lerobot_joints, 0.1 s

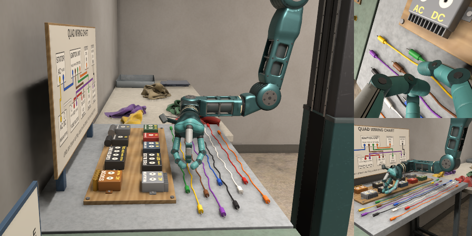R joints -3 3 86 82 -80 91, 423 220 946, 9 67 -74, -10 -73 -67, 15, tips 0 15 131, 14 8 153, -14 8 153. Torso joints 811. Base. Camera 551 1150 1310, -10 -97 -24, -100 9 3
{"j1.pos": -2.6, "j2.pos": 3.2, "j3.pos": 86.3, "j4.pos": 82.3, "j5.pos": -79.8, "j6.pos": 91.3, "grip.pos": 10, "thumb_x.pos": 0.0, "thumb_y.pos": 14.9, "thumb_z.pos": 131.2, "index_x.pos": 14.1, "index_y.pos": 8.1, "index_z.pos": 152.9, "middle_x.pos": -14.1, "middle_y.pos": 8.1, "middle_z.pos": 152.9, "t1.pos": 810.9, "forward.pos": 0.0, "left.pos": 0.0, "turn_left.pos": 0.0}

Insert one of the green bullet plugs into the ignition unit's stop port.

{"j1.pos": -2.7, "j2.pos": 3.0, "j3.pos": 86.7, "j4.pos": 81.9, "j5.pos": -79.2, "j6.pos": 91.2, "grip.pos": 10, "thumb_x.pos": 0.0, "thumb_y.pos": 13.8, "thumb_z.pos": 133.0, "index_x.pos": 13.7, "index_y.pos": 8.3, "index_z.pos": 152.7, "middle_x.pos": -13.7, "middle_y.pos": 8.3, "middle_z.pos": 152.7, "t1.pos": 810.9, "forward.pos": 0.0, "left.pos": 0.0, "turn_left.pos": 0.0}
